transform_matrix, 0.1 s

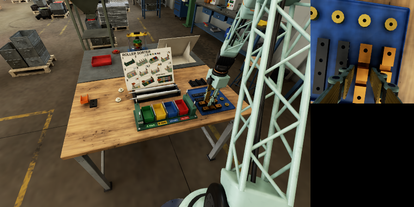R 661 -382 36, 0 1 -100, -100 1 0, 42. Base. Head -15 45. Camera 59 189 738, 68 -18 -71, -26 -97 0
matrix: -0.014 -1.000 -0.004 0.661 -1.000 0.014 0.006 -0.382 -0.006 0.004 -1.000 0.036; gripper: 0.042
base: 0.000 0.000 0.000
head: -0.260 0.785

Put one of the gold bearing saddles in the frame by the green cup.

matrix: -0.014 -1.000 0.000 0.661 -1.000 0.014 0.003 -0.382 -0.003 0.000 -1.000 0.032
head: -0.262 0.785
